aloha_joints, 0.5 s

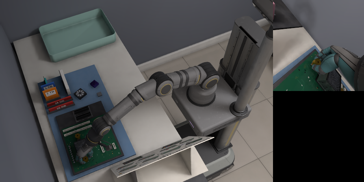R joints 1 64 14 46 -17 33 6, 718 69 60, 1 0 -100, 99 11 1, 16, tips 13 28 104, 20 55 106, 5 57 106. Torso joints 515. Base. Camera 733 699 1398, -24 -53 -81, -90 43 -2
[0.023, 1.122, 0.245, 0.806, -0.300, 0.583, 0.100, 0.20, 0.013, 0.028, 0.104, 0.020, 0.055, 0.106, 0.005, 0.057, 0.106, 0.515, 0.000, 0.000, 0.000]

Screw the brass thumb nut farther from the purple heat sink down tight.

[0.043, 0.990, 0.227, 1.044, -0.303, 0.487, 0.135, 0.00, 0.015, 0.049, 0.094, 0.018, 0.038, 0.100, 0.004, 0.039, 0.098, 0.515, 0.000, 0.000, 0.000]
